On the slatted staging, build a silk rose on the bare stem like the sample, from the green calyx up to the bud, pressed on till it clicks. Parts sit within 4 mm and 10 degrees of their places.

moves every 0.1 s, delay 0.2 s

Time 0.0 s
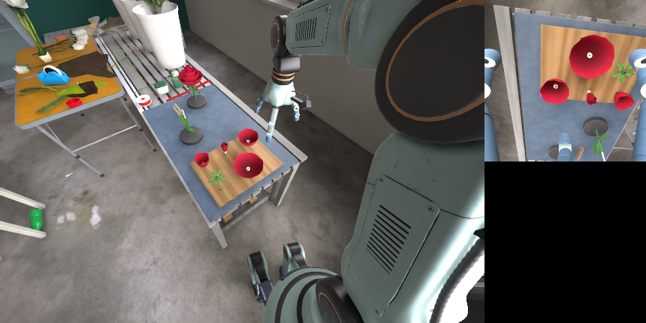C556 R528603361500600501403500477142t500418647i571541647m429541647e544516279

hold
R500497500
R500490500e500491499
R500482500e500483500
R500480501e500479500
R500484501e500482501
R500491500e500489501
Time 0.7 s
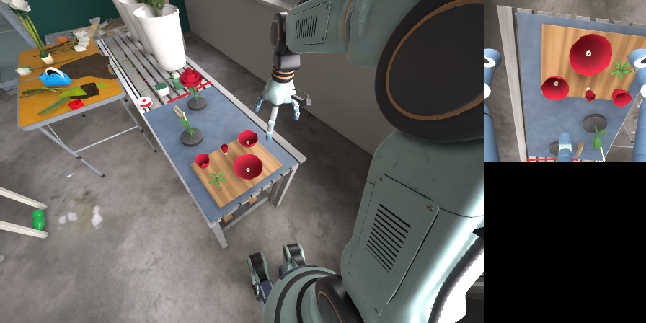C556 R528602362500600501403500477142t500418647i571541647m429541647e544517280

hold
hold
hold
hold
hold
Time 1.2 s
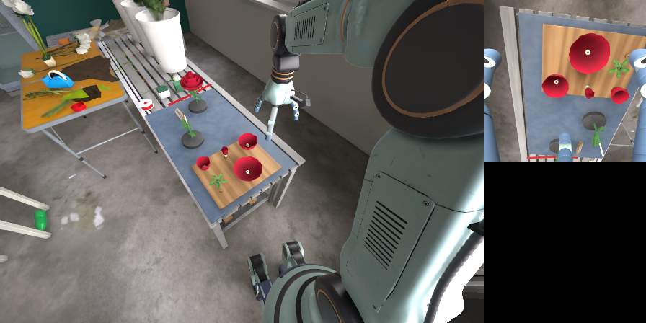C556 R527603362500600501403500477142t500418647i571541647m429541647e544516280

B504499505
B513495517
B526490532
B539487547
B549484558
B555483566
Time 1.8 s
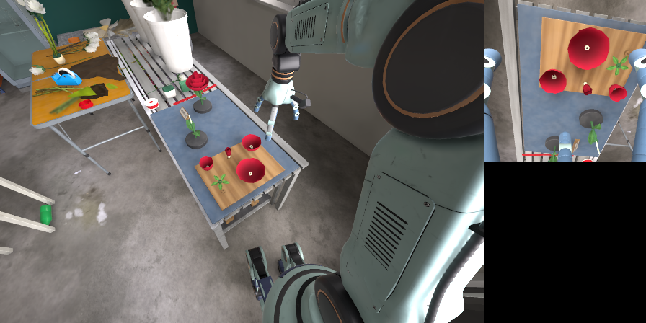C556 R527602363500600501403500477142t500418647i571541647m429541647e543516284

B557482569
B556483568
B551484562
B543486552
B532489539
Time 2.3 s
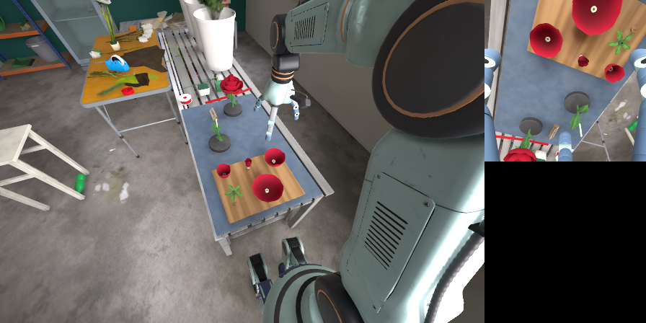C556 R527603362500600501403500477142t500418647i571541647m429541647e543516283

B519494524
hold
hold
hold
hold
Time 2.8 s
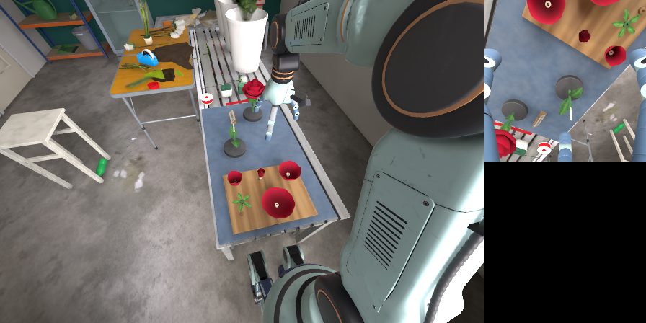C556 R527603362500600500403500477142t500418647i571541647m429541647e544516280

hold
hold
hold
hold
hold
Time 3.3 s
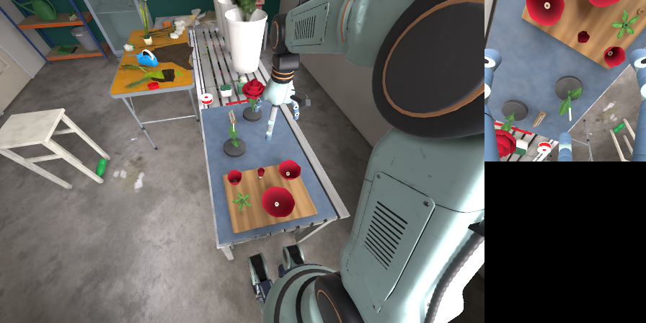C556 R527603362500600501403500477142t500418647i571541647m429541647e544516280

hold
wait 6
R497504495t500508500i493496500m507496500
R493509489t500512500i490494500m510494500
R488519480499501500500t500511500i490494500m510494500
R484528473t500509499i491495499m509495499
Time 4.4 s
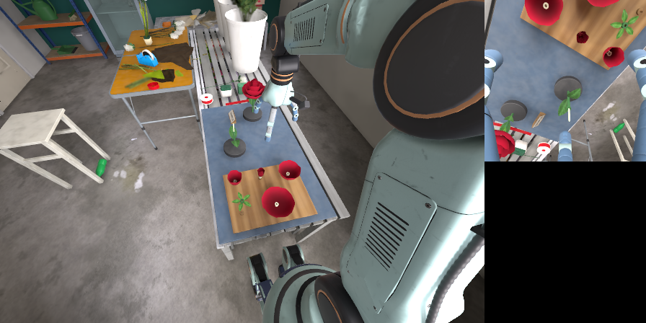C556 R526604361500600501403500477139t500422647i567539647m433539647e544516280

R481535470500501500500t500506500i491495500m509495500
R481537469500502500500t500505500i490495500m510495500
R481538469t500505500i490494500m510494500
R481539469500501500500t500507500i490494500m510494500
R482540470500502500500t500508500i490494500m510494500
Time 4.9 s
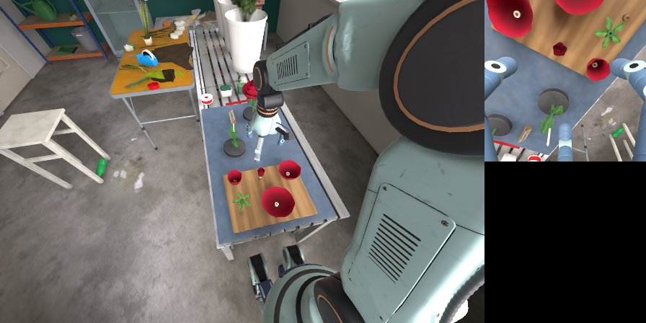C556 R516623344500600500402500480105t500436647i551529647m449529647e541514276

R482540470t500508500i490494499m510494499
R482540471500501501500t500508500i490494496m510494496
R483540472500501501500t500508500i490494491m510494491
R484542473500502500500t500509500i488493487m512493487
R486540477t500510497i490494489m510494489
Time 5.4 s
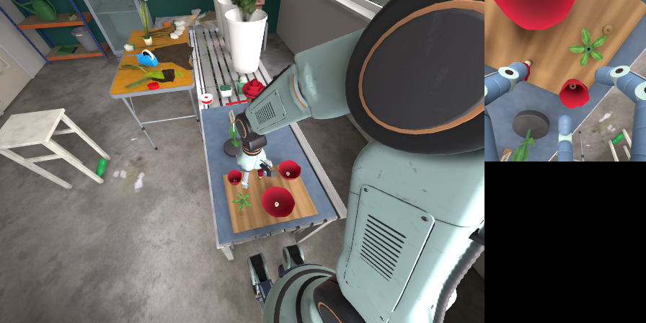C556 R506646328500600500402500483073t500448647i535520643m465520643e535517280

R491533484t500512493i490495494m510495494
R496523491t500512489i492496498m508496498
R498512497t500512489i495497500m505497500
Rt500511492i497498500m503498500
R500500500t500508496
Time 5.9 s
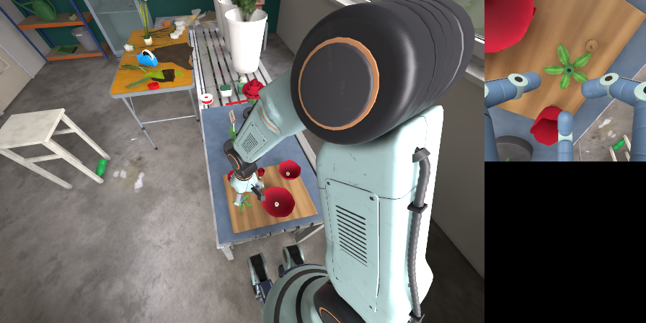C556 R502661321500600500401501484042t500464638i522513633m478513633e528523286

Rt500506499
Rt500505500
Rt500494502i497498499m503498499
R500499500500499500500t500502500i499500500m501500500
R499497500500494500500
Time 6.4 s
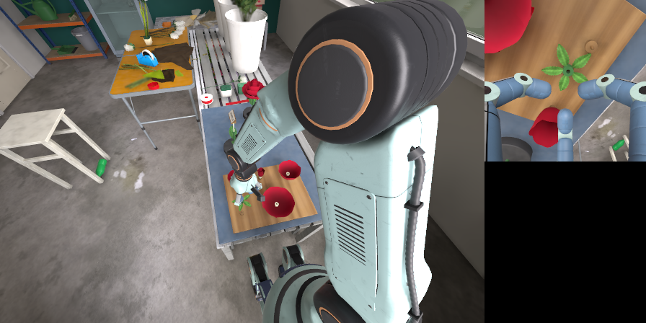C556 R502661321500600500401500484032t500475633i520512633m480512633e528523287

R499497500500489500500
R498502500500485500500i501500500m499500500
R498508500500483500500
R498511500500483500500
R499511500500483500500
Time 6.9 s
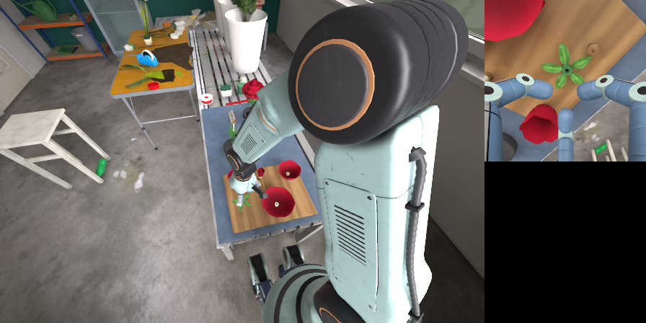C556 R501662321500600500407500463030t500477633i520511633m480511633e527524287

R500511500500483500500
R500511500500483501500
R499511500500483500500
R499511500500483500500
R500511500500483500500
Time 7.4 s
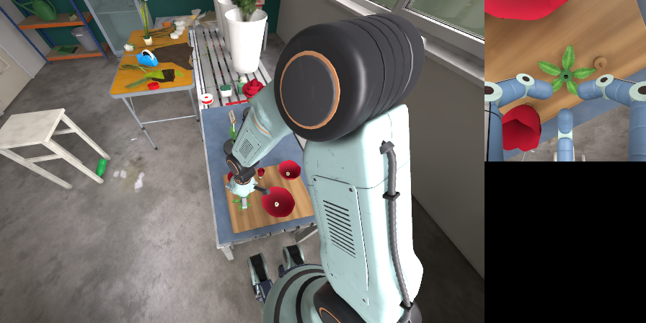C556 R501668321500600500424500435030t500477633i520511633m480511633e524527291

R500512500500485500500
R500514500500488500500
R500516500500492500500
R500519500
R500517500
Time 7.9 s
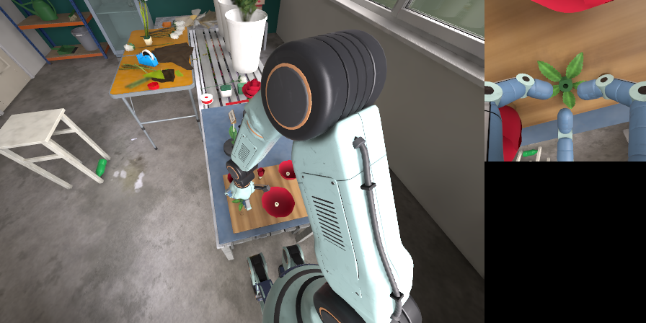C556 R500675321500600500442500418030t500477633i520511633m480511633e521532296

R500509500
hold
R501502499
hold
Rt500504500i496498500m503498501
hold
R500501500m503498501
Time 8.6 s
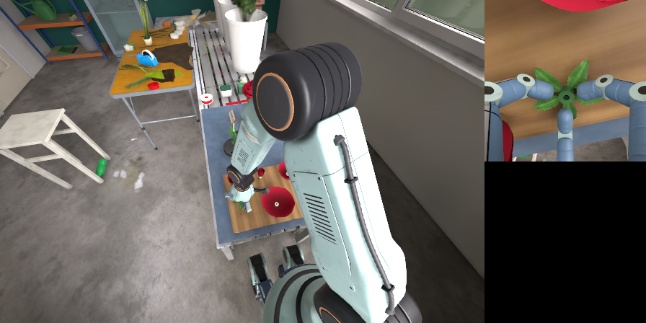C556 R500679321500600500443500418029t500477632i519511632m481511631e520535298

Rt500503501i496498501m503498501
Rt500503501i497498501m503498501
Rt500503501i496498501m504498501
Rt500503500i498499500m504498500
Rt500504500i501500500m504498500
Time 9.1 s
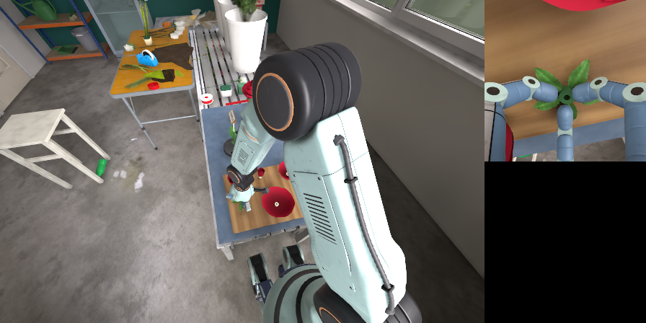C556 R500679321500600500443500418017t500483632i514508632m486508632e520535299

Rm500501500
Rt500504501
R501500499t500500499i497499499m502499499
R500496499t500501499i494497497m505496497
R500493500
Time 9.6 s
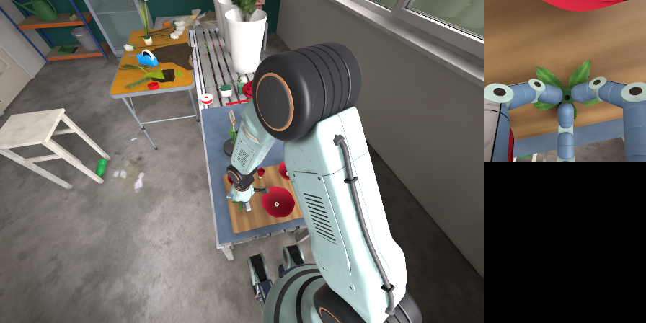C556 R500679321500600500443500418012t500488632i514508633m488508632e520535298

R500491500t500503498i494497496m506496496
R500492500i494497497m506497497
R500495500
hold
hold
